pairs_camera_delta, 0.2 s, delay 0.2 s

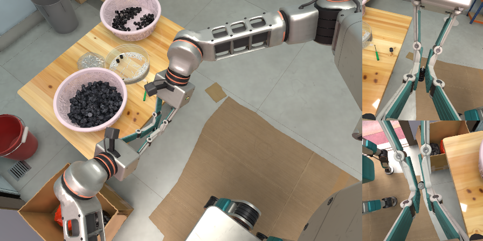R -71 22 741, -33 73 60, -79 -56 25, 13. L -86 33 718, 51 -40 76, 79 56 -24, 13. Camera 1383, 0 -40 -92

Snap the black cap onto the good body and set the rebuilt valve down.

R: position x=+1 y=+0 z=+1 rotation rx=-0.2 ry=-0.4 rz=+0.2 grip=-12 | L: position x=+1 y=+1 z=+1 rotation rx=-1.0 ry=-0.4 rz=+0.2 grip=-13
